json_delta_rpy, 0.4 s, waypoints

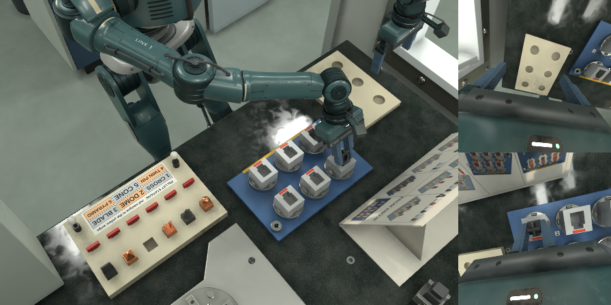R 633 47 84, 37 -5 -93, -12 -99 1, 24. L 562 302 184, 0 0 -100, -8 -100 0, 110. Base. Camera 887 -568 1085, -39 36 -85, 71 71 -2

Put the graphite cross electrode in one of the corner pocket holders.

{"right": {"position": {"x": 0.1, "y": 0.0, "z": 0.1}, "grip": 0.36}, "left": {"position": {"x": 0.0, "y": 0.0, "z": -0.1}, "rotation": {"roll": 0.0, "pitch": 0.1, "yaw": -0.1}}, "base": {"forward": 0.0, "left": -0.1, "turn_left": 0.0}}
